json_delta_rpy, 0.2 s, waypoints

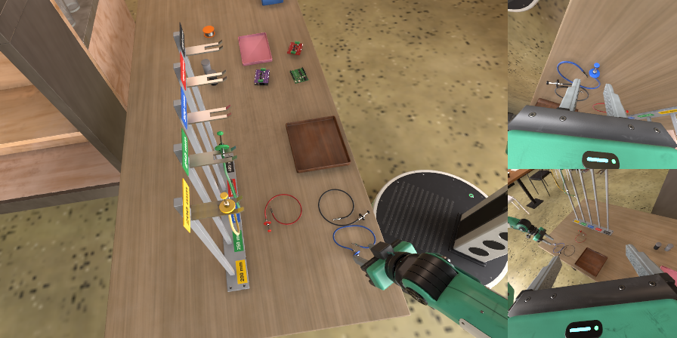R 572 -74 518, 21 83 -52, 97 -25 -1, 110. L 314 468 58, 43 -24 -87, 46 89 -2, 40. Camera 416 732 829, 30 -39 -87, -87 -49 -8

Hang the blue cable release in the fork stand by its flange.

{"right": {"position": {"x": 0.1, "y": 0.1, "z": -0.1}, "rotation": {"roll": 0.1, "pitch": 0.0, "yaw": 0.0}}, "left": {"position": {"x": 4.3, "y": -0.3, "z": -8.6}, "rotation": {"roll": 0.0, "pitch": -0.5, "yaw": 0.0}, "grip": 0.34}}
